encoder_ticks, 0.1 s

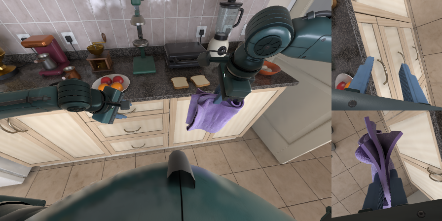R joints 107 45 -92 122 90 -85 -14, 416 -133 1123, 27 5 -96, 96 2 28, 11. L joints 79 68 -87 138 53 -66 -34, 417 193 1032, 54 -20 -82, -77 29 -58, 42. Torso joints 465. Base. Head 5 48. Camera 108 7 1391, 67 6 -74, 9 -100 0
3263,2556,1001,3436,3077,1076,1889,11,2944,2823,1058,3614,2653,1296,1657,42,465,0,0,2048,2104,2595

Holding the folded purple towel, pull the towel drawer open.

3263,2557,1001,3437,3077,1075,1892,6,2944,2822,1058,3615,2652,1294,1659,42,465,10,-23,1983,2103,2594
